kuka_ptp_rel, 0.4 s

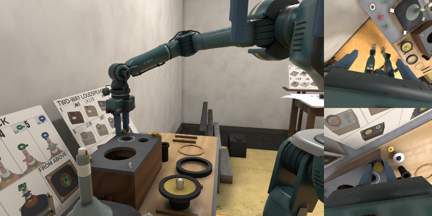R joints 78 67 -98 79 -91 71 -118, 466 -466 148, 0 0 -100, -76 -65 0, 33. L joints 111 34 -84 104 -69 102 -107, 401 113 444, 0 0 -100, 0 -100 0, 110. Torso joints 489. Base. Camera 630 328 417, -36 -90 -23, -93 38 -1

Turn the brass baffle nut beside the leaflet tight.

R: PTP_REL {A1 0.92, A2 0.37, A3 -1.24, A4 0.57, A5 0.34, A6 -0.51, A7 -25.21}
R: GRIP(0.1)
L: PTP_REL {A1 0.00, A2 0.03, A3 0.00, A4 0.10, A5 0.00, A6 -0.03, A7 0.06}
